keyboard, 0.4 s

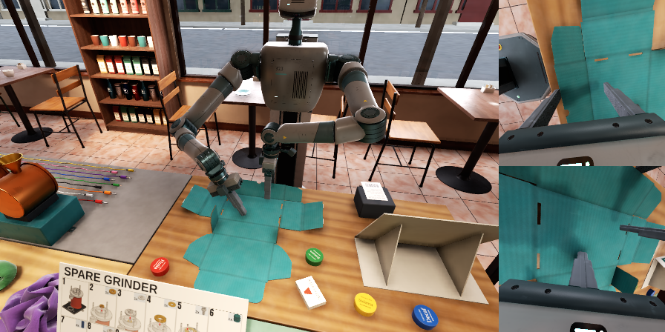R -32 741 778, 47 87 -12, 86 -48 -17, 0. L 80 714 893, 0 100 -2, -21 -2 -98, 102. Base. Camera 756, 0 56 83, 100 1 0

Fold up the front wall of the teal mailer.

L> d3 f21 w16 k6 j1 x3
